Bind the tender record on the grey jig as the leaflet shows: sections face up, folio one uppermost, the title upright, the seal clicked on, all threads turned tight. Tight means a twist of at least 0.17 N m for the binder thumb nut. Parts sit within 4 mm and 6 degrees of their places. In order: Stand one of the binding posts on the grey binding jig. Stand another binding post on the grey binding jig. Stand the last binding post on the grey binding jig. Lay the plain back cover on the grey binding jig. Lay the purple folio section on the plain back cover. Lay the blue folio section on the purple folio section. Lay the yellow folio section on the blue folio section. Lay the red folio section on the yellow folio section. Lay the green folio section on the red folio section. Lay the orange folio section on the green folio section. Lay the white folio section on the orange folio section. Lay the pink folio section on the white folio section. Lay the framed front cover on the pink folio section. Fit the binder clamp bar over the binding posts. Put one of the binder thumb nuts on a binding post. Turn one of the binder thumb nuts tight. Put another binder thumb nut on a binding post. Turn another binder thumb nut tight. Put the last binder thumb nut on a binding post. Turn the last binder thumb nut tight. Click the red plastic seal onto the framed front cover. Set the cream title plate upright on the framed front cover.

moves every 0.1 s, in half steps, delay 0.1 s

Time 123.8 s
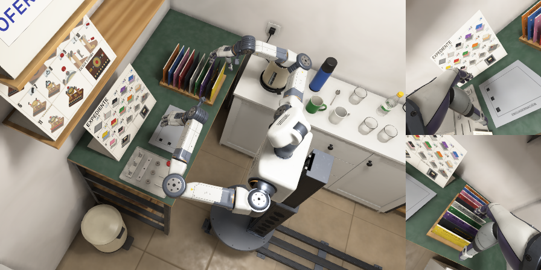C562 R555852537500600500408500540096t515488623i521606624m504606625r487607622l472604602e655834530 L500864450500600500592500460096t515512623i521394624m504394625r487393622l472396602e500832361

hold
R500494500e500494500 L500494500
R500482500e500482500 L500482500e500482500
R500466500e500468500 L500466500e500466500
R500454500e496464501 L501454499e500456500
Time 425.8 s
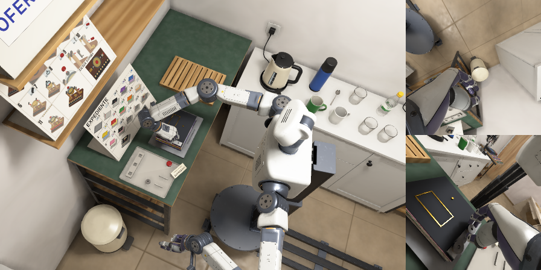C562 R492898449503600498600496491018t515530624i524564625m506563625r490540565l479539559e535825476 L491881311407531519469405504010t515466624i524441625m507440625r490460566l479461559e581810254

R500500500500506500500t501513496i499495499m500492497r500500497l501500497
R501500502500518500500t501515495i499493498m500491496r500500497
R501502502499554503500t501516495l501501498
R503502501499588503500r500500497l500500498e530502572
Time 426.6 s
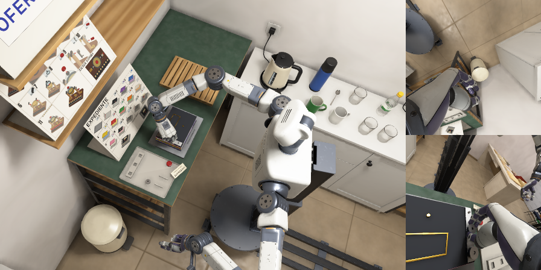C562 R492898449499600497555498417016t514532623i523563625m505562624r490540558l479540553e544825495 L491880311407531519469405504010t515466624i524441625m507440625r490460566l479461559e581810254

R503502501499614503500t503518493r500501499l500501499
R503502501499612503500e564464568
R503500501498590501500t502517494i499492497r499501499l500501499
R503500501498566501500
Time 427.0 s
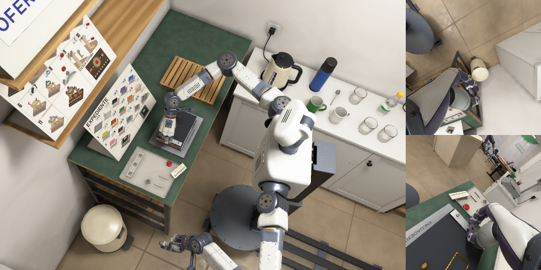C562 R493898449497600499471498404016t515532623i523564625m505563625r490541557l478541551e561818514 L491881311407531519469405504010t515466624i524441625m507440625r490460566l479461559e581811254

R502502499499554503500
R502502499501552502500t501517494r500502499e494434494
R502500499500544500500e478418476
R500500500500532500500t501519494i499491498
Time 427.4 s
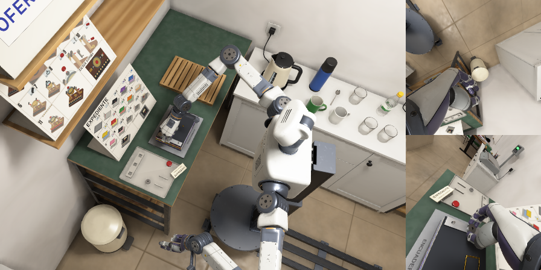C562 R493898449496600500440497420016t515532623i523563624m505562625r490543556l478542551e561810515 L491880311407531519470405504010t515466624i524441625m507440625r490460566l479461559e581810254

R498502501501524502500t501516495i499492498m500491497e472432461
R503502501500520500500t501512497i499495499m501493498e483456473
R504502500499520498500t501512496i499495498m501493497e499498498
R501502502499522498500t502514496i499494498m500492497e513530520
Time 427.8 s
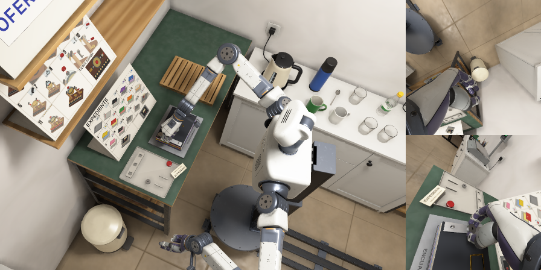C562 R493898449495600500426497433017t514531624i523563624m506563625r490543556l478542551e557796509 L491881311407531519469405504010t515466624i524441625m507440625r490460566l479461559e581810254

R501502502500524500500t502516495
R501502502502524499500t503517494i499493498m499490496
R499500503500522500500t503517494i499492498
R498500501500522500500
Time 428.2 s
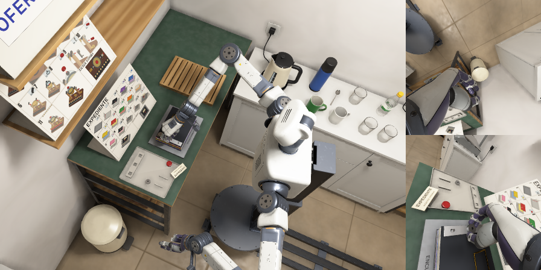C562 R493898449496600501417497445017t514532623i524563624m506563625r490543556l478542551e560804513 L491881311407531519469405504010t515466624i524441625m507440625r490460566l479461559e581810254

R500502500500530500500t502517494
R502502499502560499500t501510497i499495498m500493497e500550504
R500502500500592500500t501512496i499494498m500492497e483554486
R499502498501608502500t501514496i498493498m500491497
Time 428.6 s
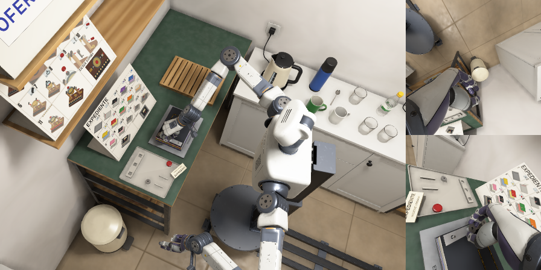C562 R493898449497600502403497477017t515532623i524564624m506563625r490543556l478542551e562812515 L491881311407531519469405504010t515466624i524441625m507440625r490460566l479461559e581810254

R499502498501612502500t501518494i498491497m500490496e442540443
R497502499501612502500
R497502499502614499500t501520493i499489497m500488496e433532418
R499502498502614499500m500489496
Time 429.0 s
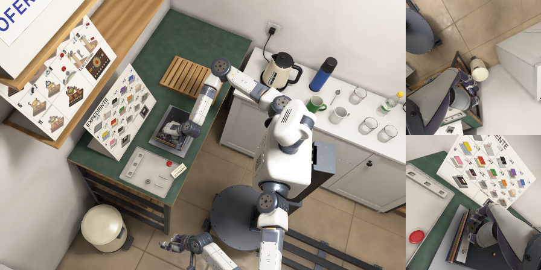C562 R492898449498600504425496566016t514532623i523563624m506562625r490543556l478542551e548824501 L491881311407531519469405504010t515466624i524441625m507440625r490460566l479461559e581810254

R500500500502610499500
R500502500501600497500t502518494i498491497e462524430
R500502500501582497500t502516495i498493498m499491496e464492438
R500500500500548500500t502514496m500492497
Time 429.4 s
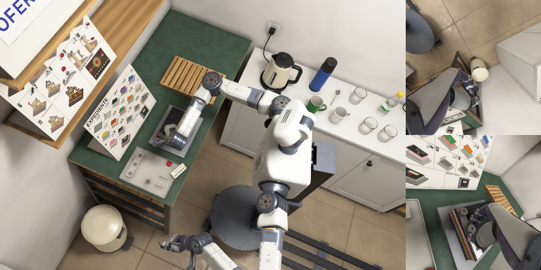C562 R492898449502600505481496598016t514531624i524562624m506562625r490543556l478542551e541829489 L491881311407531519469405504010t515466624i524441625m507440625r490460566l479461559e581811254

R500500500500518500500t502510498i499495499m500494498
Rt502508498i499496499m500495498
Rt502507498i499497499m500496498
Rt501506498i500498499
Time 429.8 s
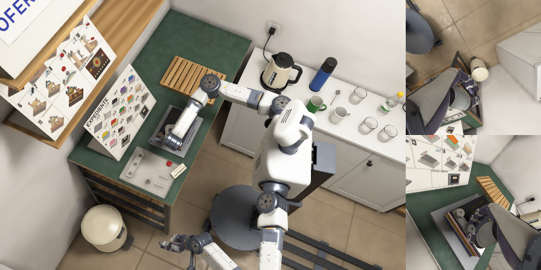C562 R492898449502600504496496600018t514530624i523563625m506562625r490543556l478542551e539828484 L491880311407531519469405504010t515466624i524441625m507440625r490460566l479461559e581811254

Rm500497499e503508501
Rt501509498i500497499m500496499e506520503
Ri499496499m500495499e509530504
R501500502500496500500t500504499i499498500m500498499
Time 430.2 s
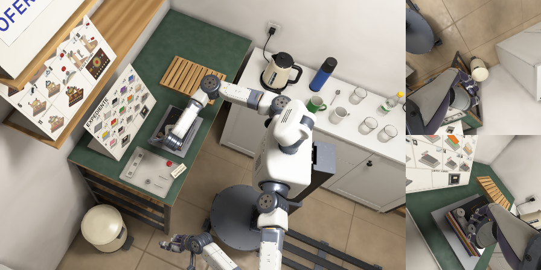C562 R492898449503600504495496600018t514530624i524563625m507562625r490543556l478542551e540832485 L491881311407531519469405504010t515466624i524441625m507440625r490460566l479461559e581810254

R500500500500490500500t500499500i500501500m500501500
R500500500500460500500t500497500i500503500m500503500
R502500499500420500500t500495500i500505500m500505500
R503500501500398500500i500504500
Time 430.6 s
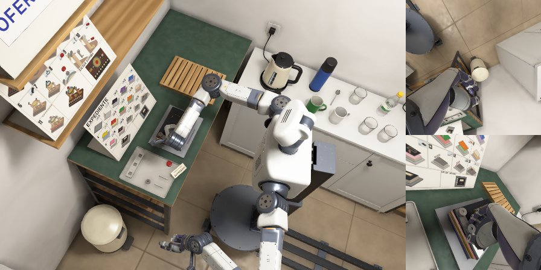C562 R492898448502600505473496596022t514528624i524566625m507565626r490543556l478542551e541831487 L491881311407531519469405504010t515466624i524441625m507440625r490460566l479461559e581810254

R504498503500390500500i500501500m500503500e543458575
R504498503500386500500i500501500m500503500r500499502l500499501
R503500501499388498500r500498506l501498505e560458577
R503500501499388498500t501499501i500502501r500498504l500499504
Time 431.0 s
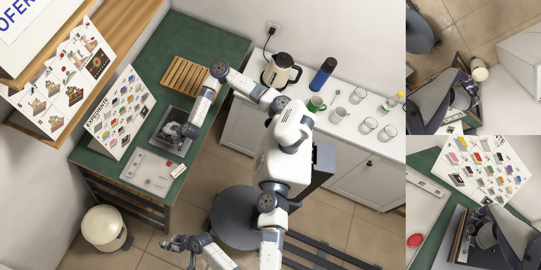C562 R493898449498600505411496545029t514525624i524568625m507569625r490543557l478541551e550823503 L491880311407531519470405504010t515466624i524441625m507440625r490460566l479461559e581810254

R501498502497388499500r500498506l500499503e562466560
R501500502497398499500i500501500r500499505l501498503
R499500503497410499500e522446515
R498498501497422499500r500500502l501499502
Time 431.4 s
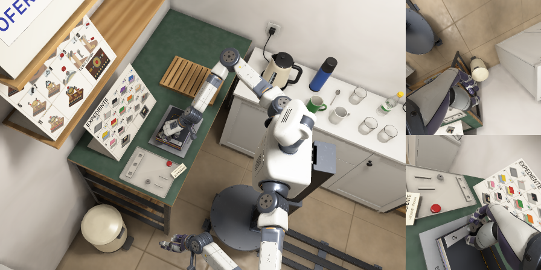C562 R494898449497600503408498461032t515524625i524570625m507570625r490540565l479538557e562812516 L491880311407531519470405504010t515466624i524441625m507440625r490460566l479461559e581810254

R496496502498446501500r500500501
R496498502498472501500l500501501e485450481
R498498501498480501500
R500498500499482498500l500501501e477458470
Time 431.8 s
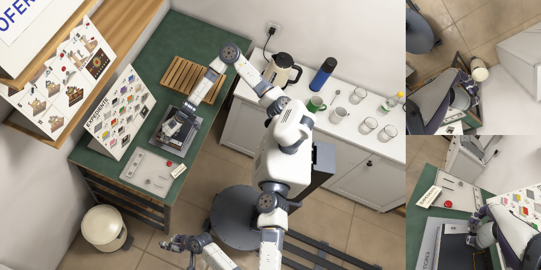C562 R493898449495600501424497435032t515524625i524570625m507570625r490540566l479539558e559800511 L491881311407531519469405504010t515466624i524441625m507440625r490460566l479461559e581811254

R500500500499484498500
R496500500500484500500l500500501e492486489
R494500501501484502500
R501500502500482500500
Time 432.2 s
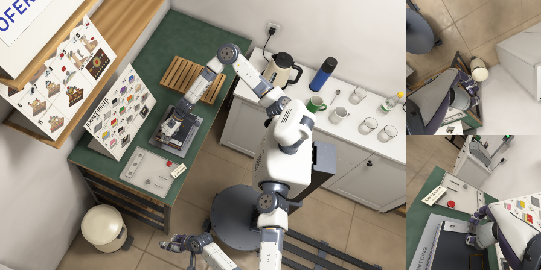C562 R492898449495600500431497427032t515524625i524570625m507570625r490540566l479539559e556796508 L491881311407531519469405504010t515466624i524441625m507440625r490460566l479461559e581810254

R503500505500482500500e529564537
R501500502500482500500
R500500500500482500500
R497500499500482500500e511542512
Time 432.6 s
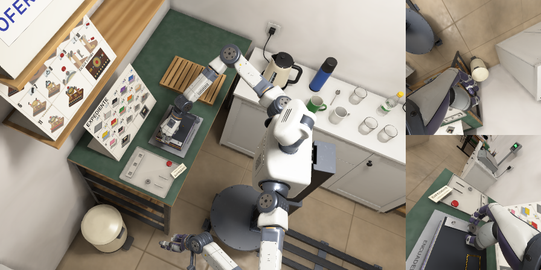C562 R493898449495600500443497418032t515524625i524570625m507570625r490540566l479539560e562809515 L491880311407531519469405504010t515466624i524441625m507440625r490460566l479461559e581810254

R498500501500474500500
R499502503500452500500e508578502
R501500502500432500500
R500502504499418498500
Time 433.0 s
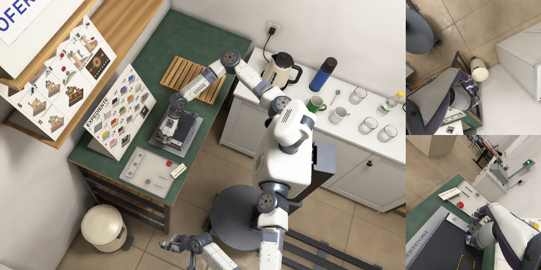C562 R493898449496600499467498406032t515524625i524570625m507570625r490540566l479539560e563819516 L491881311407531519469405504010t515466624i524441625m507440625r490460566l479461559e581810254

R495500498499404498500
R495500496502392499500
R496500497502386499500e421508409
R497500499502384499500
